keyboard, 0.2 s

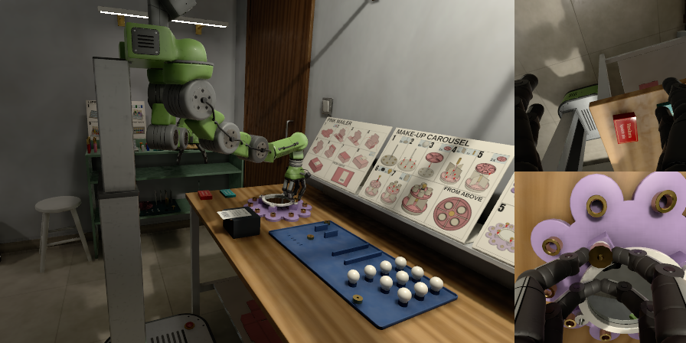R 183 474 1384, 0 100 0, -78 0 -63, 19, tips 18 -17 146, 18 18 146, -18 5 142, -18 -5 142. L -337 389 1698, 0 100 0, 99 0 11, 126, tips 18 74 147, 18 -74 147, -18 -74 147, -18 74 147. Base. Camera 539, 1 25 97, 100 -4 0

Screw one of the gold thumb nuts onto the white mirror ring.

R> d7 r1 w3 e25 x15 thumb 0 -2 1 index 0 3 2 middle 0 2 1 ring 0 -2 1
